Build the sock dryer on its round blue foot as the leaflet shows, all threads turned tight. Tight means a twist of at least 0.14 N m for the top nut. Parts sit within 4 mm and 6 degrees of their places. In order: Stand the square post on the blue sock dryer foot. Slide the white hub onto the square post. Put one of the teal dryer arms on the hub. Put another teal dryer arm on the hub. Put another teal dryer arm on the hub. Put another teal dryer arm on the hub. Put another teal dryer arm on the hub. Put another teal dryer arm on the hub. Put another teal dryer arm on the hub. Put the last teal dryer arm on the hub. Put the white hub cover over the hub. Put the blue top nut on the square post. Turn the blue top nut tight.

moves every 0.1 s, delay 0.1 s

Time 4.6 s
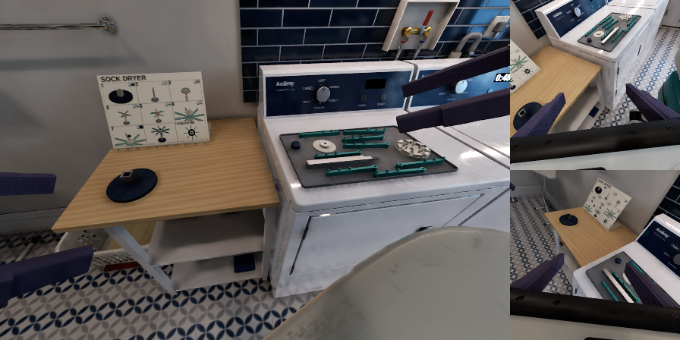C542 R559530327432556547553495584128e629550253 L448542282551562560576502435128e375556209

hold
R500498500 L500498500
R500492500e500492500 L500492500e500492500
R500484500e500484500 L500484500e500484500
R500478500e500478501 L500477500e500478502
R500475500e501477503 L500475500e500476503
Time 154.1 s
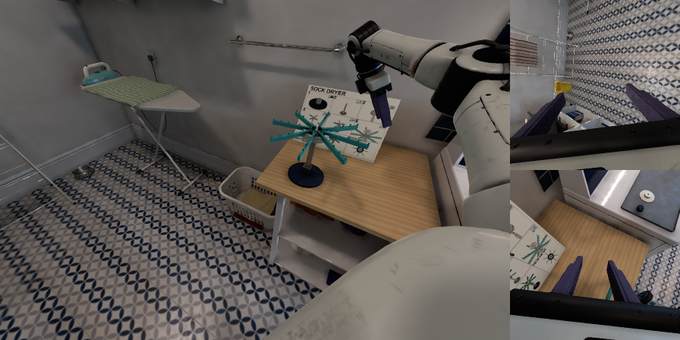C542 R608572396555583491483500401052e585522328 L341570231448571547575565486128e399578155

B535498419
B535498420
B534497421
B533497423
B532498426
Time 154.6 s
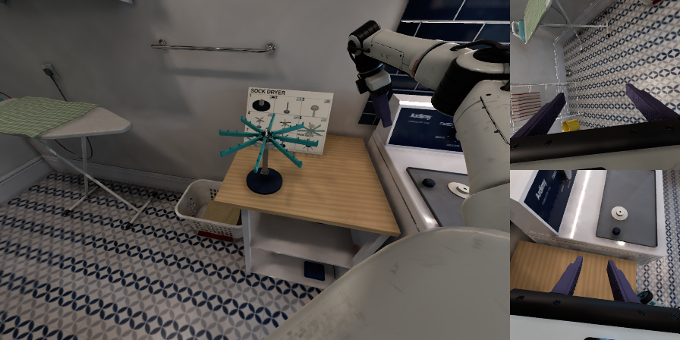C542 R608572396555583491483500401052e585522328 L341570231448571547575565486128e399578154

B531498430
L500500499 B529498435
B527499440
R500500500 B524499445
L500500499 B521499451
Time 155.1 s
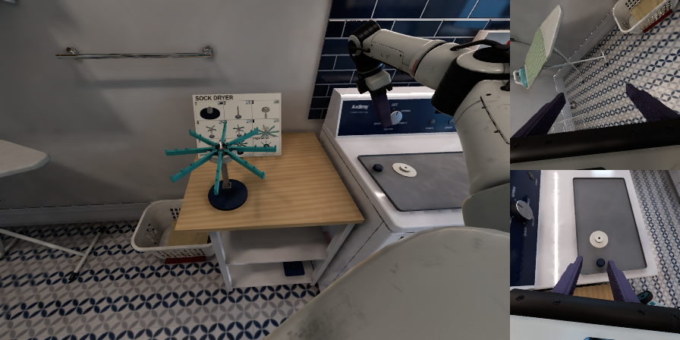C542 R608572396554583491483500401052e585522328 L341570231448571547575565486128e399578154

R499500500 B518499459
B515500467
L500500499 B511500474
R499499500 L500500498 B508500482
B504500490
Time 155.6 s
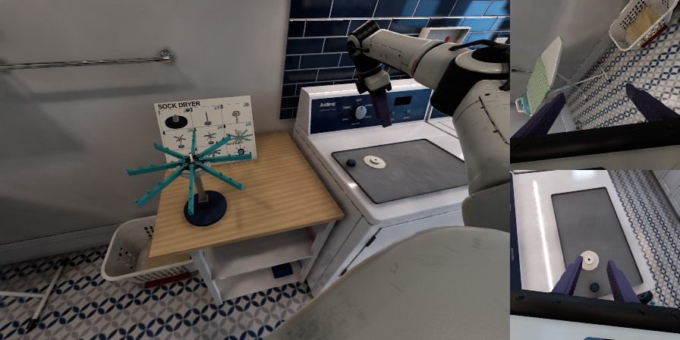C542 R608572396555583490483500401052e585522328 L341570231448571547575565486128e399578154

R499500500 L500500499
hold
hold
hold
hold
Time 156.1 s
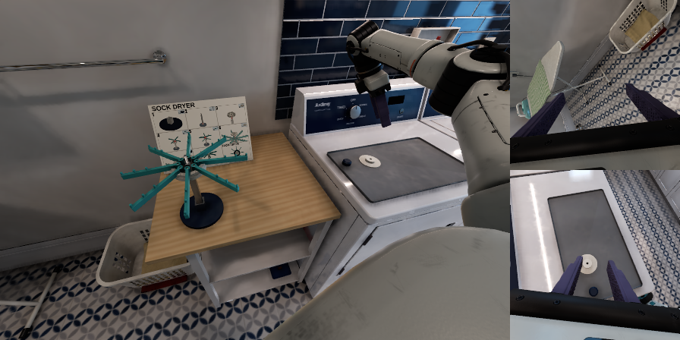C542 R607572396555583491483500401052e584522329 L341570230448571547575565486128e399579154

hold
R503508501500498499500
R507519502500495497500
R513535504499491494500
R517547505499487493500
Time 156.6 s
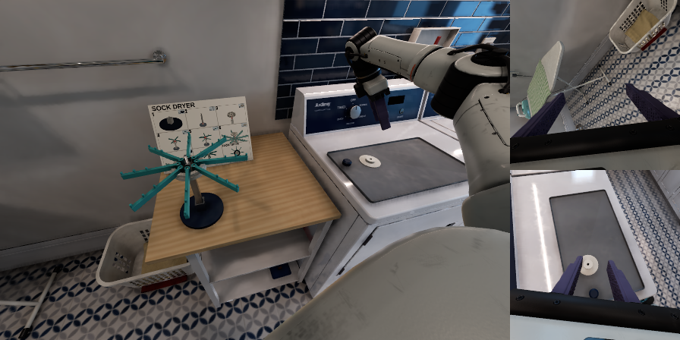C542 R609576396557582492487500401052e586524328 L341570230448571547575565486128e399579154

R518552506500486492500
R517550506501487492500
R513538504501490495500
R508524503501493497500
R504511501
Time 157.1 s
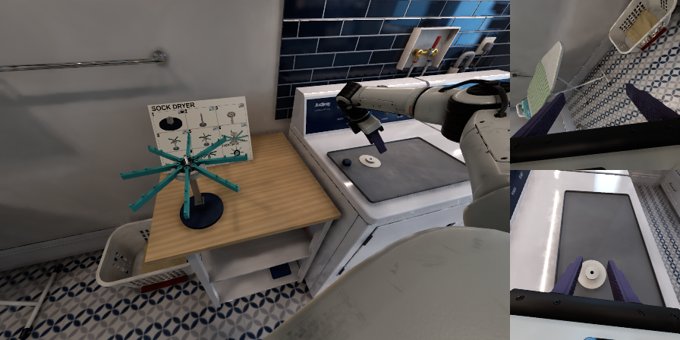C542 R617602399568573507510500400052e593534325 L341570230448571547575565486128e399579154

R501503500500499500500
hold
hold
hold
R499510500
R500520500
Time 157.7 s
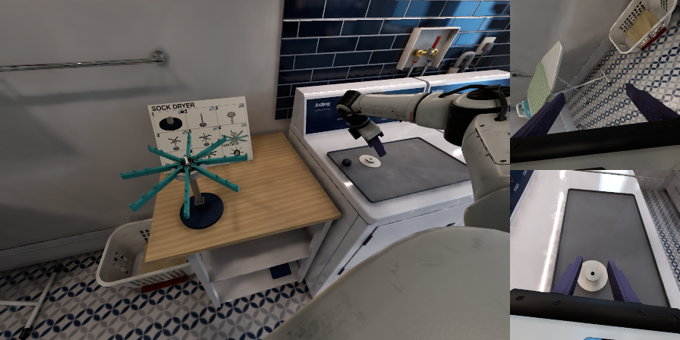C542 R619605399569572509513500401052e594535325 L341570230448571547575565486128e399578154

R500523501
R499521501
R500514500
R500507500
hold
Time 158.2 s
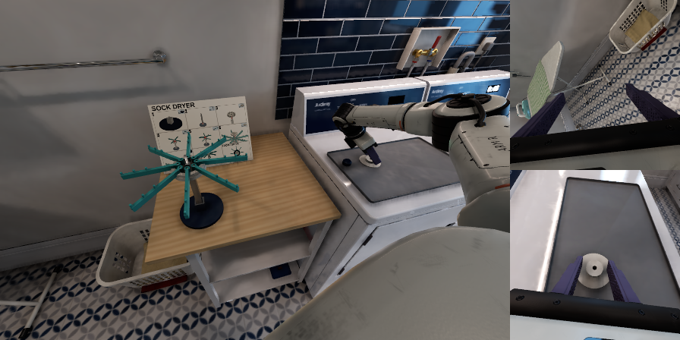C542 R618615400569572509513500401052e591539326 L341570230448571547575565486128e399578154

hold
R500500500500499500460
R500500500500500500460
R500500500500500500460
R500500500500500500460
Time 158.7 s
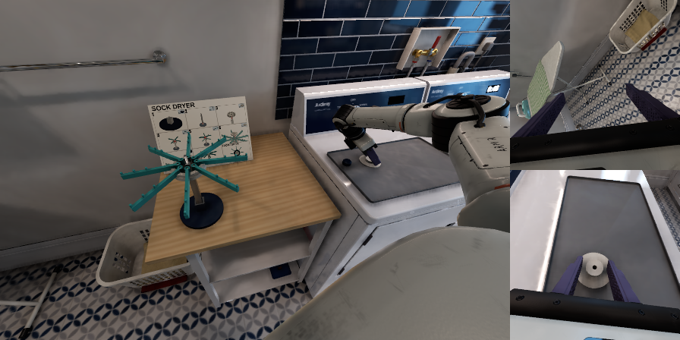C542 R618616400569572509513500401041e591539327 L341570230448571547575565486128e399578154

hold
hold
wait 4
R500495500
R499488500
R495478499500498500500
